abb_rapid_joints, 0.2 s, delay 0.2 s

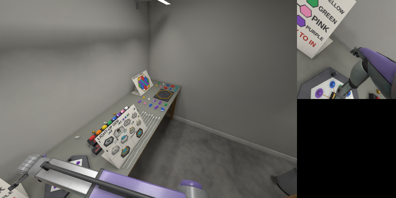R joints -64 89 225 -11 -53 19, 416 733 990, 1 0 -100, 65 76 0, 93, tips 15 -32 108, 21 123 105, 4 127 108, -12 127 105, -30 119 83. Torso joints 706. Base. Camera 41 155 1703, 80 -17 -57, -21 -98 0
MoveAbsJ [-64.4,88.9,225.0,-11.3,-53.0,18.6], vmax, fine, tool0;
g_MoveTo 93.1;
Set_thumb [14.8,-32.4,108.1];
Set_index [21.4,123.4,105.5];
Set_middle [4.2,126.5,108.0];
Set_ring [-12.3,126.9,104.7];
Set_little [-30.1,118.9,83.4];
Set_torso [705.9];
Set_base [0.0,0.0,0.0];

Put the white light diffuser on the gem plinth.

MoveAbsJ [-64.4,89.9,225.0,-11.1,-54.0,18.3], vmax, fine, tool0;
Set_thumb [14.7,-27.2,112.7];
Set_index [21.3,119.9,107.5];
Set_middle [4.2,122.4,111.1];
Set_ring [-12.3,121.7,109.1];
Set_little [-29.3,116.6,86.7];
